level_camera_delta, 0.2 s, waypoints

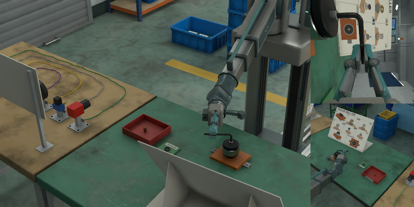R 154 977 1358, -19 0 -98, 0 -100 0, 5. Base. Camera 1077, -2 53 85, 100 4 0

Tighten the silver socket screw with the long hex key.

R500500503499495500495 B500500500
